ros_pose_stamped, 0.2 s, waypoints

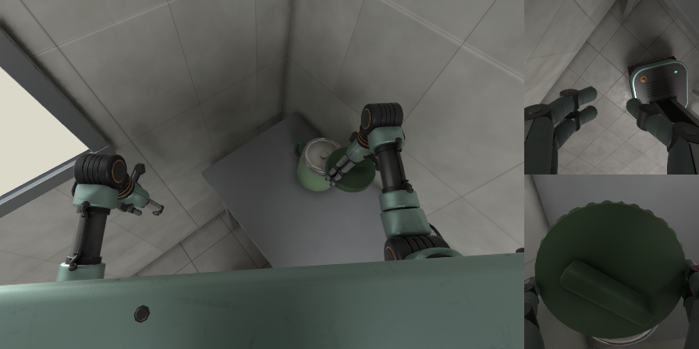R 487 -301 959, -1 0 -100, -48 88 0, 126, tips 0 -83 141, 12 79 144, -12 79 143. L 381 304 969, 0 0 -100, -29 -96 0, 31, tips 0 25 145, 12 -24 146, -12 -23 146. Base. Camera 117 -4 1658, 46 -3 -89, -6 -100 0
right_pose: {position: {x: 0.4865, y: -0.3014, z: 0.9586}, orientation: {x: 0.246, y: -0.969, z: 0.001, w: 0.005}}
right_gripper: {position: 0.1261}
right_thumb: {thumb_x: 0.0000, thumb_y: -0.0828, thumb_z: 0.1411}
right_index: {index_x: 0.0115, index_y: 0.0789, index_z: 0.1436}
right_middle: {middle_x: -0.0115, middle_y: 0.0790, middle_z: 0.1434}
left_pose: {position: {x: 0.3811, y: 0.3042, z: 0.9689}, orientation: {x: -0.989, y: 0.147, z: 0.001, w: 0.001}}
left_gripper: {position: 0.0311}
left_thumb: {thumb_x: 0.0000, thumb_y: 0.0247, thumb_z: 0.1451}
left_index: {index_x: 0.0115, index_y: -0.0236, index_z: 0.1464}
left_middle: {middle_x: -0.0115, middle_y: -0.0233, middle_z: 0.1464}
base: {forward: 0.0000, left: 0.0000, turn_left: 0.000}

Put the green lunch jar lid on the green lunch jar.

right_pose: {position: {x: 0.5336, y: -0.2709, z: 0.9655}, orientation: {x: 0.292, y: -0.956, z: 0.001, w: 0.006}}
right_thumb: {thumb_x: 0.0000, thumb_y: -0.0450, thumb_z: 0.1505}
right_index: {index_x: 0.0115, index_y: 0.0459, index_z: 0.1526}
right_middle: {middle_x: -0.0115, middle_y: 0.0504, middle_z: 0.1510}
left_pose: {position: {x: 0.3809, y: 0.3039, z: 0.9690}, orientation: {x: -0.989, y: 0.147, z: 0.001, w: 0.001}}
left_gripper: {position: 0.0313}
left_thumb: {thumb_x: 0.0000, thumb_y: 0.0248, thumb_z: 0.1450}
left_index: {index_x: 0.0115, index_y: -0.0235, index_z: 0.1464}
left_middle: {middle_x: -0.0115, middle_y: -0.0232, middle_z: 0.1464}
